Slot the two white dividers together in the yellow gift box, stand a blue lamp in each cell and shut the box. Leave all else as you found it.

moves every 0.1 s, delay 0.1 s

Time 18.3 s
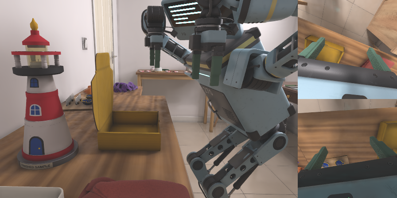C515 R505523475500600500516500401110e507485551 L537525387500600499516499401110e610483366

hold
R500498500e498502499 L500498500
R500492500e495505497 L501492500e501494500
R500485500e495503496 L501486500e501488500
R501480500e496498495 L500480500e501483500
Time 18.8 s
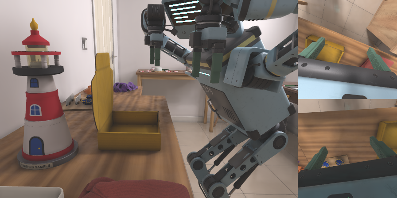C515 R505520475500600500516500401110e506486550 L538522387500600499516499401110e610482367

R501475500500500501500e498494494 L500474500500500501500e501478502
R500476500e499491494 L500475500e501478502
R500479500e500489496 L500479500e500479501
R500479500e500488497 L500480500e500479501
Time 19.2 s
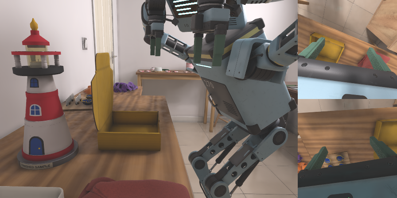C515 R505508475499600500516500401110e505482547 L538510387500600499516499401110e611471367

R500479500e501487497 L500479500e501478502
R500480500e501487497 L500479500e501478502
R500481500e501487497 L500480500e500479501
R500480500e501486497 L500480500e500479501
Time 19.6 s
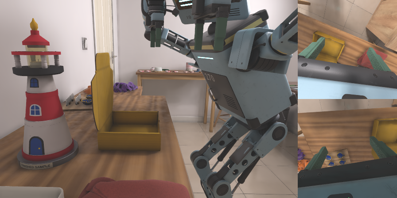C515 R505500475499600500516500401110e505478546 L538502387500600499516499401110e611463368

R500480500e502487497 L500480500e501478501
R499480500e502486497 L500480500e501477502
R499481500e502485498 L500481500e500478501
R499486500e502485500 L499485500e499479500
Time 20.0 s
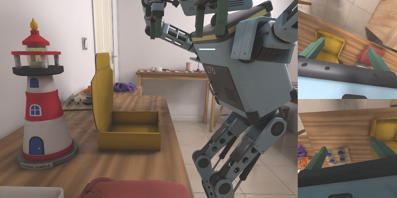C515 R505491475499600500516500401110e506472545 L538493387500600499516499401110e612454368

R500493500500500499500e501489501 L499493500500500499500e499485499
R499499500
R499501500 L499501500
hold
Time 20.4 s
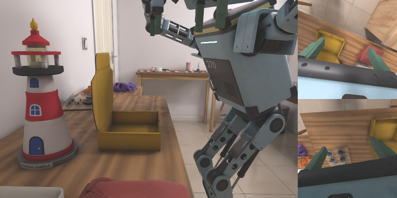C515 R505489475500600500516500401110e506468545 L537491387501600499516499401110e611447368

hold
hold
B502501502
B509506508
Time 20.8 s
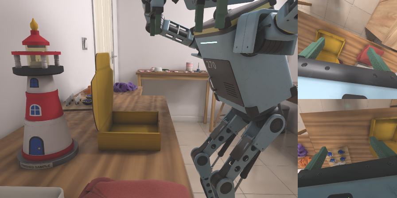C515 R505489475500600500516500401110e506468544 L537490387501600499516499401110e611447368

B520514517
B532522526
B541528533
B545531537
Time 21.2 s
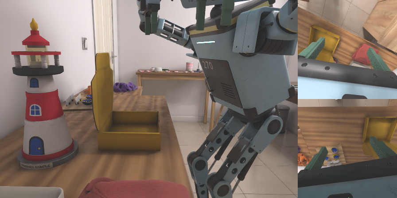C515 R496488457500600500523500403110e492467526 L535490371500600499524499403110e610447358

B546532538
B544531537
B539527533
B531521526
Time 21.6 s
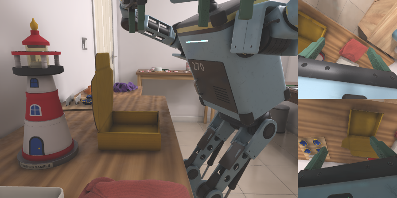C515 R485489427500600500534500406110e474467496 L534491346501600500534499406110e610447342

B520514517
B508506507
hold
hold
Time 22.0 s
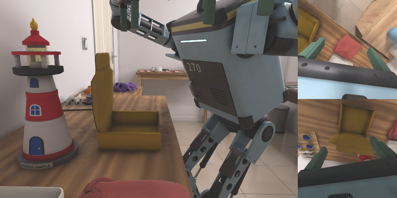C515 R483489418500600501537501407110e469467487 L534491338501600500537500407110e610447337

R500500501
L499501498
hold
hold
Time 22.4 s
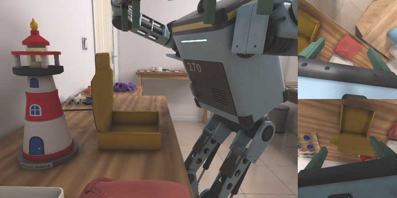C515 R483489419500600500537500407110e470468487 L534490339501600499537499407110e610447338

hold
hold
hold
R486507513500508500460e493495522 L497501509507498504460
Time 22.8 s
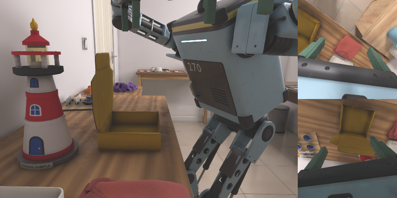C515 R483489419500600500537500407110e470468487 L534490340501600499537499407110e610447338

R471514527500515500460e489488542 L495502519514496508460
R465515534500518500460e491484548 L494503524516496509460
R466516534500518500460e495485546 L493503524516496509500
R468515532500518500471e495494541 L493501522516495509460
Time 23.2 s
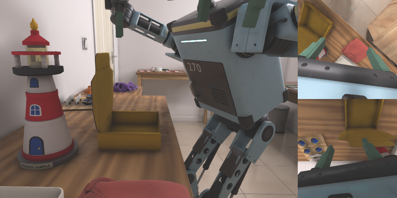C515 R471494430499600500516500401066e466463501 L532491347489598518541521411100e613454334

R468518531500518500500e493507535 L494502521517495509460
R468519531500518500500e493512533 L494501521517496509465
R468520532500518500500e494514532 L494501522516496509500
R470520532500518500500e496513531 L493501522516495509500
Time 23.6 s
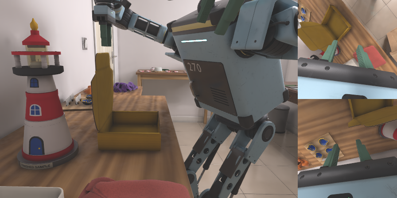C515 R455503446500600500485500401044e463466521 L529492358472586543542551425044e617471328

R471523533500518500500e497514530 L494501522516496509500
R472523532500518500500e499512528 L493499522516496509500
R472524532501518500500 L492498523516496508500
R472524532500518500500 L492498524516497507500
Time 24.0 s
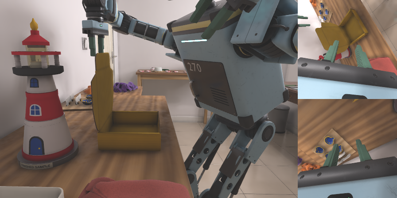C515 R444513459500600500461500408044e462470531 L526492367459571557538571440044e614491324

R472524532500518500500 L492496524516497507500
R473526532500517500500 L491495525517497505500
R473525532500517500500 L490494527517498504500
R473525532500518500500e504511520 L489492529516498504500
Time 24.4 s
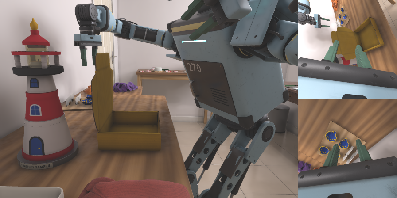C515 R432524473500600500438500422044e463477542 L522491378450551570533586462044e606512324

R473525532500518501500e504508517 L487490530516499503500
R473526532501518501500e503512514 L485488534516501500500
R473525531500518500500e502517512 L483486536516502498500e476498496
R475523529500516500500e502515510 L481484536515502497500e462507498
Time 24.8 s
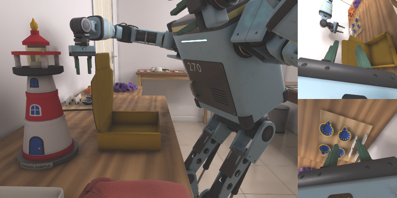C515 R420535487500600500419500442044e464482549 L516486392449531580532593484044e602515324

R478521526500514500500e502510507 L481483536514503496500e449515502
R478521526500514500500 L481482538514505495500e444514506
R476523529500516500500 L479480542515505494500e442509509
R477527528500518501500 L477478546516505493500
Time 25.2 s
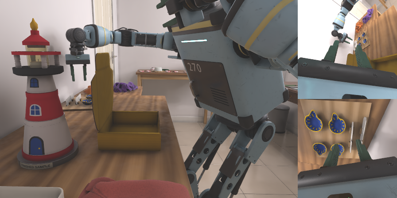C515 R409544499500600500408500462044e465488552 L507478409455516588538593503044e581520325

R482535522500518500500 L476477546516506493500
R489530513500514500500 L480481537513505495500
R496515504500507501500 L490491518507502498500
R499502500500502501500
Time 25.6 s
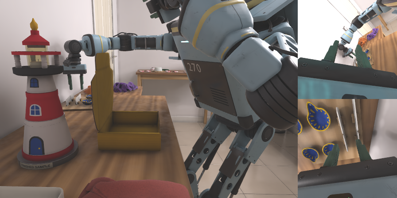C515 R402558507501600500401501484044e464494553 L498470427463501593546587518044e557521331

hold
hold
hold
hold
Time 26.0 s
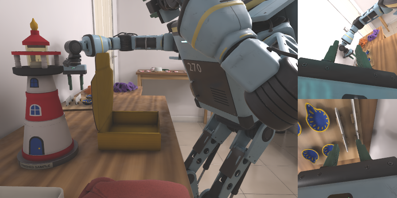C515 R402557507500600500401500485044e464494553 L498470426463500593546587519044e556521332

L499500500
hold
hold
R505515500500500500482
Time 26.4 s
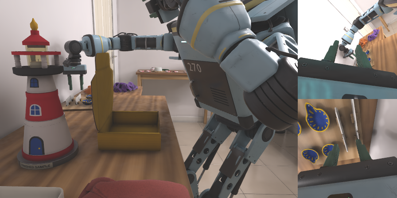C515 R402557507500600500401500485044e464494553 L497470426463500593546587519044e556521332

R508529500
R506529500
R502520500
R500511500 L500500499
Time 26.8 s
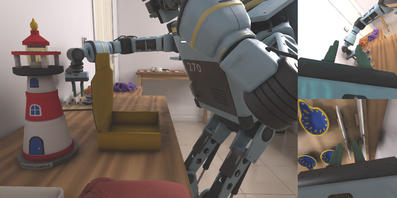C515 R405567507500600500401500485026e465498554 L497470426463500593546587519044e556521332

hold
hold
R500500500500500500474
hold
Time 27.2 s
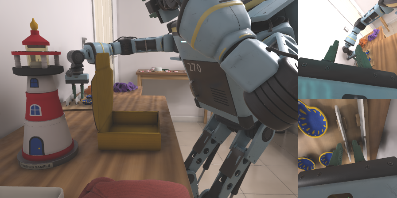C515 R405569507500600500401500485026e465499553 L497470426463500593546587519044e556521332

hold
hold
R501500500
R505500500
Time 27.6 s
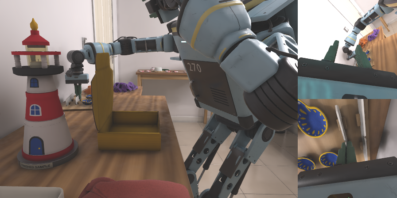C515 R405569507500600500401500485002e465499553 L497470426463500593546587519044e556521332

R509500500
R507500500e502495504
Re500496500
hold
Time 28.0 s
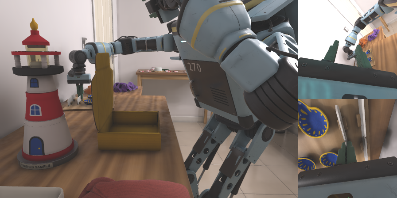C515 R407569507500600500401500485002e466498555 L497470426463500593546587519044e556521332

hold
hold
hold
R501481499
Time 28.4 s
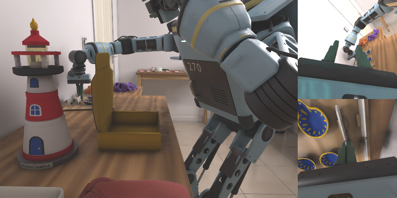C515 R407569507500600500401500485002e466498555 L497470426463500593546587519044e556521332

R502463498499499500500
R506460493496497501500
R512466487493495502500
R518470481489493503500
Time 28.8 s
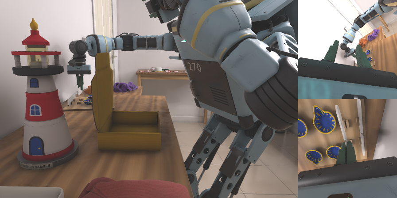C515 R409555505499600496402498482002e467494558 L497470426463500593546587519044e556521332

R522473477486492503500
R523475475485491504500e511495518
R524475473484490504500e511495517
R525475473484490504500
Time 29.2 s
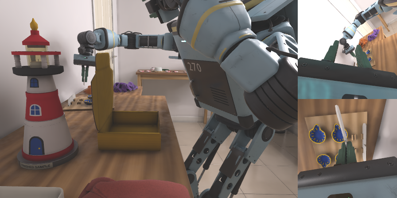C515 R419543494495597475405487471002e472491566 L497470426463500593546587519044e556521332

R524475474484491504500
R524474474484491504500
R525474474485490503500
R525474475485490503500
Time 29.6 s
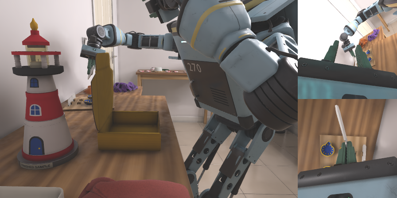C515 R430532483495587452411474462002e476491572 L497470426463500593546587519044e556521332

R525474475484490504500
R525474474484490504500
R525473475485491504500e504497504
R525473475485491504500
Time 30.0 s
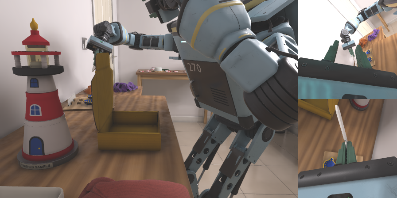C515 R443519470499572430420457457002e479491576 L497470426463500593546587519044e556521332

R526473475484490504500
R526474475484490504500
R525473476484490504500
R526472476485490504500
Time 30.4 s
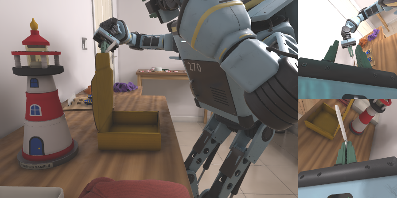C515 R453508460506556417429444458002e479492576 L497470426463500593546587519044e556521332

R527472476485490504500
R526472476484491504500
R526473477484491504500
R527473477485490504500
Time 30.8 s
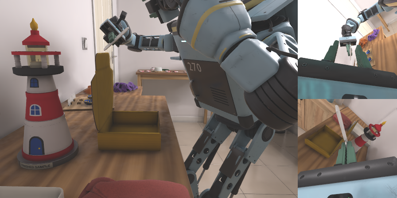C515 R464496450516535408438431463002e477494574 L497470426463500593546587519044e556521332

R527473477485490504500e488506484
R526473477484490504500e487508481
R527472478484490504500
R527472478484491504500
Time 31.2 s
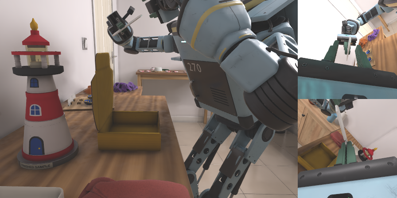C515 R478482439530512405449418473002e471499564 L497470426463500593546587519044e556521332

R525474480485491503500
R515484488491494502500
hold
R501500500
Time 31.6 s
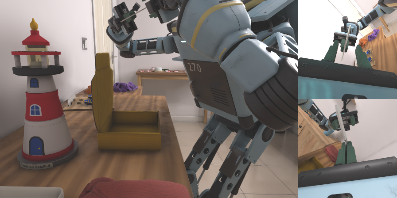C515 R485475433538500407454413481002e467503556 L497470426463500593546587519044e556521332

hold
L499500502500500500482
L496499512
L494497522499500501500
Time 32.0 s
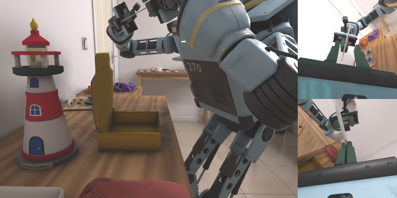C515 R485475433538500407454413481002e467503556 L497470427462500593546587519030e556521332

R499500501 L493497524
L494498518499500501500
L497499509
hold
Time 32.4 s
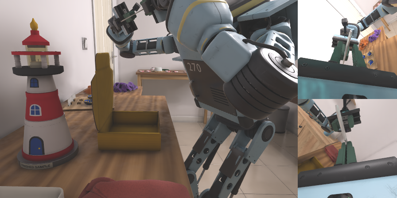C515 R485475433538500407454413481002e467503556 L494469436463501593545588517026e548518335

hold
L500500500500500500474
hold
hold
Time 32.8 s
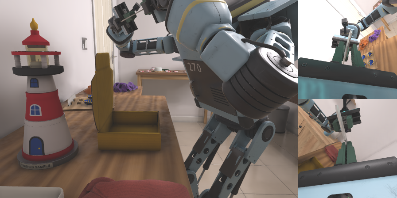C515 R485475433538500407454413481002e467503556 L494469436463501593545588517013e547517335

hold
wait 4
L501500500
hold
hold
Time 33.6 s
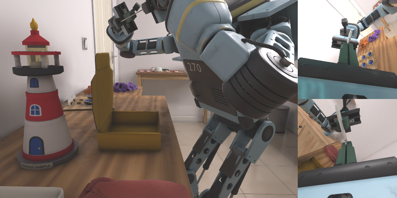C515 R485475433538500407454413481002e467503556 L494469436463501593545588518002e547517335

hold
R500500500500500500540
R500500500500500500540
R500500500500500500540
R500500500500500500527
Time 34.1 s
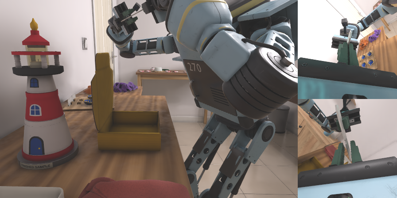C515 R485475433538500407454413481024e467503556 L494469436463501593545588517002e547517335

hold
hold
R497501508501498503500
R492503524503493509500
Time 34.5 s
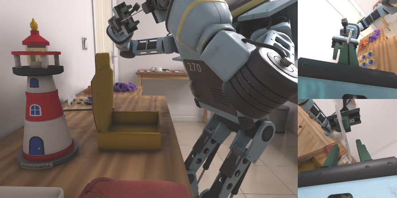C515 R485475434538501408455413481044e467503556 L494469436463501593545588517002e547517335

R494506527503489513500 L499506493496501500500
R503511514503488514500 L498517481490504501500
R506517502504488514500 L499525471486507502500
R501522499504488514500e494499488 L499527468484508502500
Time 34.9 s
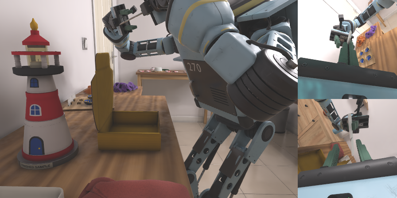C515 R484480442552515416479407470044e467505556 L494475429468512594544590503002e551519334

R492524503504489514500 L499526469484508502500
R484524510504489514500 L499526470484508502500
R479525515504488513500 L499527469483507502500
R475525517504488514500 L499527468483507502500
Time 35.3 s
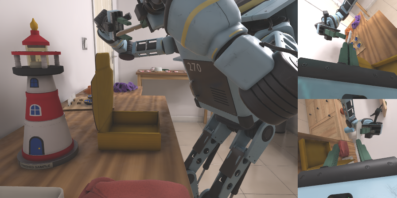C515 R478491446561532428504407463044e465506552 L494487415478534591540588476002e554518332

R473525519504489514500 L499527468484507502500
R471525520504489514500 L498527468484507502500
R470526521504489514500 L498527468483507502500
R470525521504488514500 L498527468483507502500
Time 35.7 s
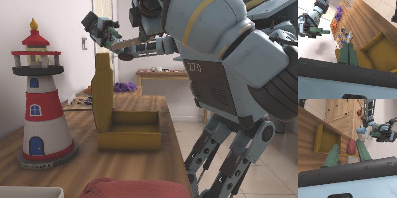C515 R465502454564549441530413461044e464506549 L494499400487555582534581451002e556516330

R469525521505488514500 L498526467484507502500
R469525521505489514500e496492492 L498526467484507502500
R469525521504489514500 L498526467483508502500
R468524521504489514500 L498526467483508502500
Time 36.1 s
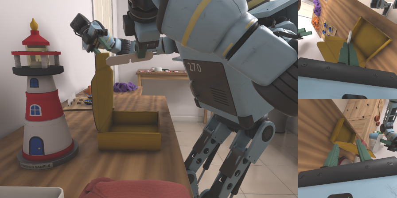C515 R453512462562563454552423463044e463504546 L493509387493571570526569432002e557514329

R468524521504489514500 L498525466484507502500
R468524520504488515500e497490494 L498526466484507502500e507489495
R468525520504488515500e498485496 L498526466483507502500e508484493
R468524521504489514500e498483498 L498525465483507502500e508484494
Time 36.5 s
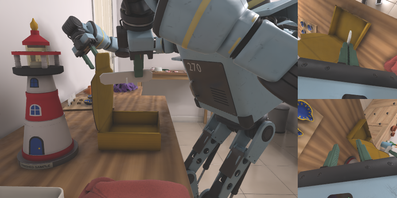C515 R437524473552580470575440472044e461500542 L492522370498588548514548413002e559509327

R467524521504489514500e498489497 L497524465484507502500e508488496
R466524521503489515500e498496495 L497524466484507503500
R466524520504489515500e499499495 L498519473487506502500
R467524520504489515500e498500495 L499509488
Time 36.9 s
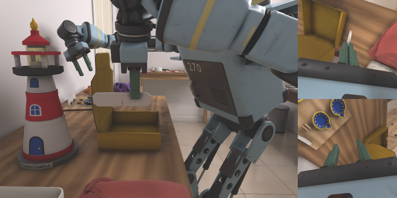C515 R424533481540589481588456482044e461497541 L492531357499596529504529404002e562506326

R466523520504488514500e500500495
R466523521504488514500e499502495
R467524520504488515500e500503499
R468525519503489515500e499503501
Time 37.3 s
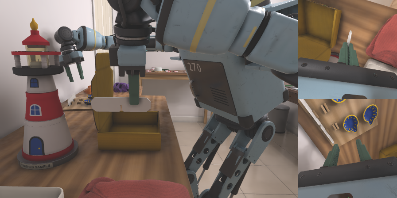C515 R409543490523597492597477497044e460497538 L491532356500597526503526404002e562506326

R472527515503489514500
R480532510504489514500
R489527505503491512500
R496514502
